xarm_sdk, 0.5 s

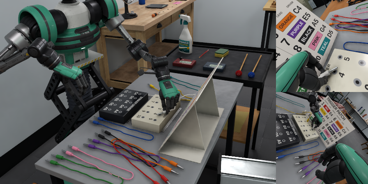R 368 -298 1043, -1 0 -100, 74 67 0, 18, tips 15 30 124, 21 63 125, 4 63 125, -12 64 122, -27 66 109. L 567 20 860, -3 -5 -100, -89 46 0, 1, tips 15 -35 124, 16 -58 125, 7 -44 68, -10 -40 60, -21 -40 54. Base. Camera 1226 -907 1550, -59 67 -46, 77 63 -7
right.set_servo_cartesian([368.4, -298.5, 1042.5, -179.8, -0.4, 132.4])
right.set_gripper_position(160)
right.move_thumb(14.7, 30.2, 124.4)
right.move_index(21.0, 63.3, 125.1)
right.move_middle(4.1, 63.2, 124.9)
right.move_ring(-12.5, 63.8, 121.8)
right.move_little(-27.5, 66.2, 109.3)
left.set_servo_cartesian([567.2, 20.3, 860.3, 179.9, -3.4, -117.6])
left.set_gripper_position(12)
left.move_thumb(14.9, -34.7, 124.1)
left.move_index(15.8, -58.0, 125.0)
left.move_middle(6.8, -44.1, 67.6)
left.move_ring(-9.6, -40.2, 59.8)
left.move_little(-21.1, -40.5, 54.3)
base.move(0.0, 0.0, 0.0)

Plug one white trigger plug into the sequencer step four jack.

right.set_servo_cartesian([368.5, -298.6, 1042.6, -179.8, -0.4, 132.4])
right.move_index(21.0, 63.4, 125.1)
right.move_middle(4.1, 63.1, 125.5)
right.move_ring(-12.5, 63.7, 121.8)
right.move_little(-27.4, 66.1, 109.3)
left.set_servo_cartesian([543.1, 17.6, 857.2, 180.2, -5.1, -119.7])
left.set_gripper_position(0)
left.move_thumb(16.8, -49.3, 119.3)
left.move_index(18.0, -45.1, 120.1)
left.move_middle(6.8, -44.1, 63.7)
left.move_ring(-10.0, -41.2, 57.6)
left.move_little(-21.4, -41.3, 51.6)
